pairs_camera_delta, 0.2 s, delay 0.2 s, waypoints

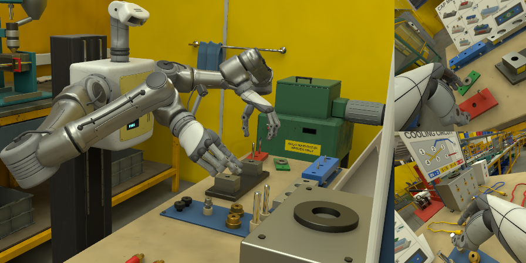R 87 77 1073, 80 60 6, -12 24 -96, 15, tips 15 29 134, 17 72 136, 7 47 80, -11 44 72. L 200 10 1615, -5 98 20, -92 -13 38, 62, tips 12 -12 134, 25 -90 135, 6 -90 135, -11 -91 131. Base. Camera 484, 3 -97 -24

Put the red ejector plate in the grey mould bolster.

R: position x=+0 y=+0 z=+0 rotation rx=+0.4 ry=-0.2 rz=+0.1 grip=+1 thumb thumb_x=+0 thumb_y=-1 thumb_z=+0 index index_x=+0 index_y=+1 index_z=+0 middle middle_x=+0 middle_y=+0 middle_z=-1 ring ring_x=+0 ring_y=+0 ring_z=+0 | L: position x=-2 y=+45 z=+7 grip=+1 thumb thumb_x=+0 thumb_y=+0 thumb_z=+0 index index_x=+0 index_y=+0 index_z=+0 middle middle_x=+0 middle_y=+1 middle_z=+0 ring ring_x=+0 ring_y=+0 ring_z=+0 | base forward=+0 left=+0 turn_left=+0.0
